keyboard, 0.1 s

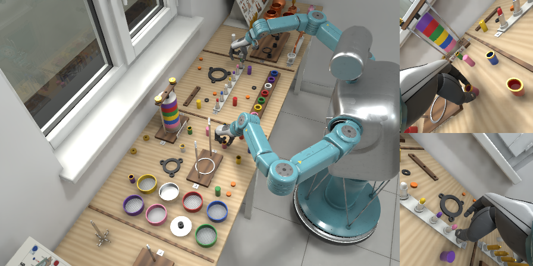R 141 1070 1404, 0 100 0, -91 0 41, 24, tips 15 20 124, 15 74 126, 6 44 75. L 48 1143 904, 0 100 0, 91 0 -42, 9, tips 15 -30 125, 15 -64 126, 6 -43 74. Base. Camera 1177, -4 76 64, 100 5 0

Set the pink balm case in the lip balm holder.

L> r8 w1 e2 x9 thumb 0 -6 -2 index 1 7 -3 middle 0 0 -2
